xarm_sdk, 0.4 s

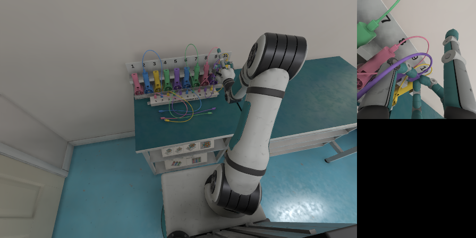R 726 -207 204, 100 -6 2, -6 -100 3, 10, tips 0 -12 131, 95 -31 143, 7 11 132, -7 11 132, -100 -32 140. Base. Head -10 56. Camera 13 173 756, 55 -10 -83, -17 -99 0
arm.set_servo_cartesian([726.1, -207.4, 204.2, 59.2, -88.1, 117.1])
arm.set_gripper_position(53)
arm.move_thumb(0.0, -12.4, 131.4)
arm.move_index(94.6, -31.1, 143.3)
arm.move_middle(6.8, 11.4, 131.8)
arm.move_ring(-7.2, 11.1, 132.0)
arm.move_little(-99.8, -31.9, 140.2)
base.move(0.0, 0.0, 0.0)
head.move(-9.8, 55.8)

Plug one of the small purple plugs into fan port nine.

arm.set_servo_cartesian([740.0, -207.1, 205.1, 69.2, -87.7, 108.7])
arm.set_gripper_position(0)
arm.move_thumb(0.0, -2.4, 123.9)
arm.move_index(99.4, -32.7, 139.7)
arm.move_middle(1.7, 1.9, 123.9)
arm.move_ring(-2.2, 2.5, 124.3)
arm.move_little(-99.7, -31.9, 140.4)
base.move(0.1, 0.1, 0.0)
